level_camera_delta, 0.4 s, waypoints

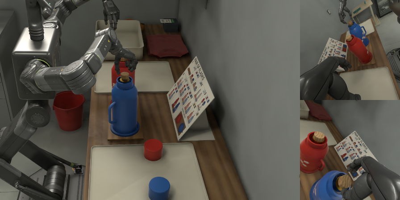R -84 825 1437, -2 100 0, 82 1 58, 49, tips 15 15 124, 24 79 125, 6 79 126, -10 41 62, -22 40 56. L -200 811 1922, 0 100 0, -51 0 86, 76, tips 15 -1 124, 24 -92 125, 7 -93 125, -10 -40 65, -21 -39 60. Base. Camera 1181, 2 57 82, 100 -4 0

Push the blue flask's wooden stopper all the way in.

R501500499500500500501t500500500i500500500m500500500r500500503l501500503 L500500500500500500500t500500500i500500500m500500500r500500500l500500500 B500500500
